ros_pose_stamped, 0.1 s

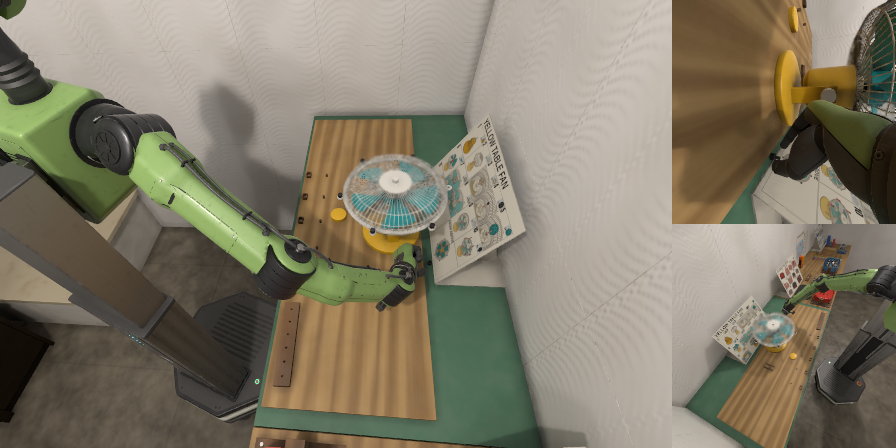R 307 -675 36, 48 -55 -68, 76 65 0, 11, tips 15 28 124, 15 65 125, 7 44 74, -10 41 66. Base. Camera -220 -711 887, 53 29 -79, 40 -91 -7
pose: {position: {x: 0.3071, y: -0.6754, z: 0.0364}, orientation: {x: 0.382, y: 0.834, z: -0.164, w: 0.363}}
gripper: {position: 0.0109}
thumb: {thumb_x: 0.0152, thumb_y: 0.0284, thumb_z: 0.1245}
index: {index_x: 0.0150, index_y: 0.0649, index_z: 0.1253}
middle: {middle_x: 0.0065, middle_y: 0.0437, middle_z: 0.0744}
ring: {ring_x: -0.0097, ring_y: 0.0406, ring_z: 0.0662}
base: {forward: 0.0000, left: 0.0000, turn_left: 0.000}

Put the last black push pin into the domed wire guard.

pose: {position: {x: 0.3230, y: -0.6792, z: 0.0321}, orientation: {x: 0.429, y: 0.811, z: -0.163, w: 0.362}}
gripper: {position: 0.0114}
thumb: {thumb_x: 0.0151, thumb_y: 0.0280, thumb_z: 0.1248}
index: {index_x: 0.0149, index_y: 0.0655, index_z: 0.1259}
middle: {middle_x: 0.0066, middle_y: 0.0436, middle_z: 0.0735}
ring: {ring_x: -0.0097, ring_y: 0.0406, ring_z: 0.0663}
